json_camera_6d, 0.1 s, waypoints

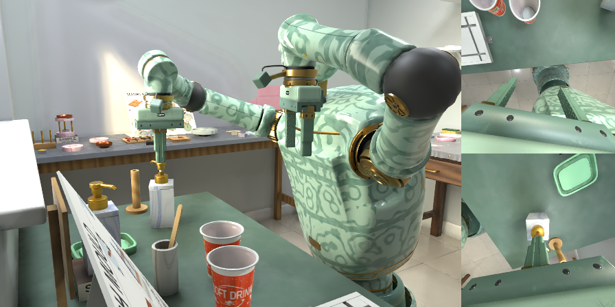R -172 9 928, -1 98 21, -94 6 -34, 0. L 136 -16 773, 1 98 20, -17 -20 97, 84. Base. Camera 1171, 0 -98 -20
{"right": {"position": [-0.172, 0.009, 0.928], "rotation": [0.342, 0.197, -0.919, -0.940, 0.061, -0.336], "gripper": 0.000}, "left": {"position": [0.136, -0.016, 0.773], "rotation": [-0.986, 0.040, -0.164, -0.168, -0.201, 0.965], "gripper": 0.084}, "base": [0.000, 0.000, 0.000]}

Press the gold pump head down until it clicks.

{"right": {"position": [-0.171, 0.022, 0.932], "rotation": [0.343, 0.195, -0.919, -0.939, 0.065, -0.336], "gripper": 0.000}, "left": {"position": [0.136, -0.016, 0.773], "rotation": [-0.986, 0.030, -0.166, -0.169, -0.206, 0.964], "gripper": 0.084}, "base": [0.000, 0.000, 0.000]}
